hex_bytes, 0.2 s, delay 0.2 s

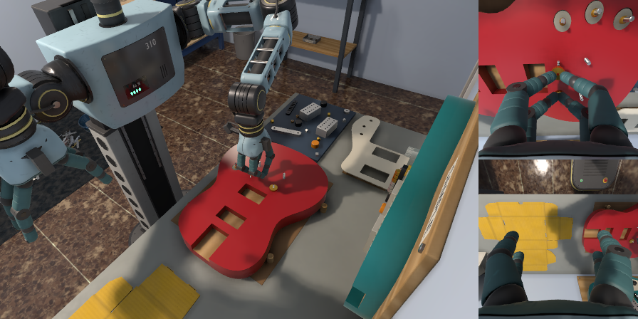R -305 363 297, 0 100 0, 60 0 80, 112, tips 19 -66 131, 19 66 131, -19 66 131, -19 -66 131. L 6 597 553, 7 100 -6, 64 0 77, 4, tips 18 10 130, 19 -11 130, -19 -6 130, -19 6 130. Base. Camera 684, -5 71 71, 100 7 0

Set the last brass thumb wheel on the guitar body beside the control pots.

80080080080080080000080080080080080080080080080080080080081280980C800800800FED800800800800800800800800800800800800800800800
